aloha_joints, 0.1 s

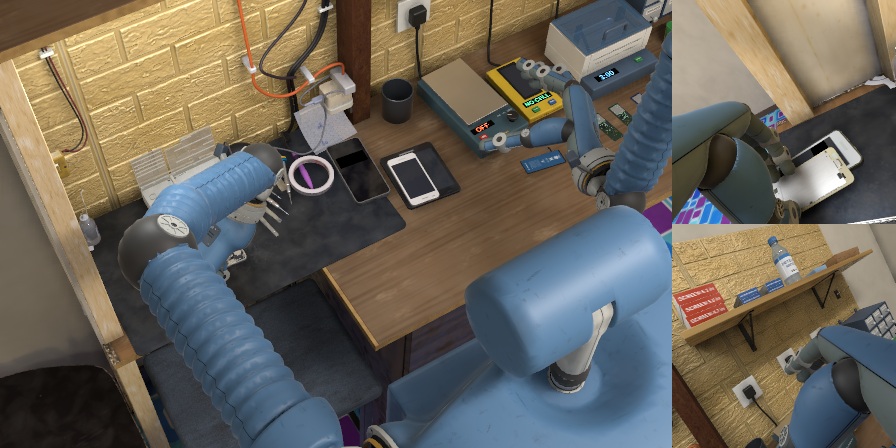R joints 122 34 -6 133 -20 93 46, 641 -425 246, 83 40 -39, 51 -82 25, 154, tips 26 -17 196, 37 167 199, 7 168 200, -22 168 194. L joints 93 9 52 69 94 95 -20, 695 234 38, -4 6 -100, 23 -97 -7, 40, tips 26 -43 198, 42 -107 199, 11 -110 200, -18 -65 101. Torso joints 285. Camera -304 470 1626, 51 -28 -81, -50 -87 -2
[1.615, 0.162, 0.911, 1.196, 1.635, 1.660, -0.354, 0.26, 0.026, -0.043, 0.198, 0.042, -0.107, 0.199, 0.011, -0.110, 0.200, -0.018, -0.065, 0.101, 2.130, 0.602, -0.099, 2.327, -0.342, 1.615, 0.809, 1.00, 0.026, -0.017, 0.196, 0.037, 0.167, 0.199, 0.007, 0.168, 0.200, -0.022, 0.168, 0.194, 0.285]

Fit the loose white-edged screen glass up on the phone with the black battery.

[1.613, 0.160, 0.910, 1.191, 1.636, 1.661, -0.357, 0.16, 0.027, -0.049, 0.196, 0.041, -0.104, 0.199, 0.011, -0.105, 0.199, -0.018, -0.065, 0.096, 2.130, 0.602, -0.099, 2.327, -0.341, 1.614, 0.809, 1.00, 0.026, -0.017, 0.196, 0.037, 0.167, 0.199, 0.007, 0.168, 0.200, -0.022, 0.168, 0.194, 0.285]
